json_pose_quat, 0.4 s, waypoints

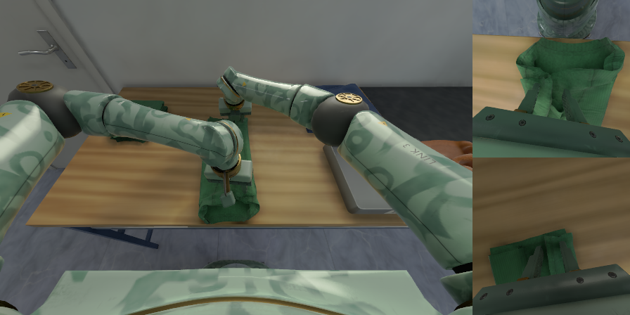R 661 -3 27, 36 -6 -93, -1 -100 6, 33. L 353 2 36, 0 -15 -99, 17 97 -15, 45. Base. Head 0 55. Camera 158 0 473, 57 0 -82, 0 -100 0
{"right": {"position": [0.661, -0.003, 0.027], "rotation": [0.030, 0.983, -0.001, 0.181], "gripper": 0.033}, "left": {"position": [0.353, 0.002, 0.036], "rotation": [0.005, 0.084, 0.994, -0.074], "gripper": 0.045}, "base": [0.000, 0.000, 0.000], "head": [-0.001, 0.961]}

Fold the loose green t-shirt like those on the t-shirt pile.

{"right": {"position": [0.660, 0.036, 0.026], "rotation": [-0.028, 0.978, -0.002, 0.206], "gripper": 0.044}, "left": {"position": [0.358, 0.063, 0.038], "rotation": [-0.002, 0.083, 0.997, -0.005], "gripper": 0.060}}
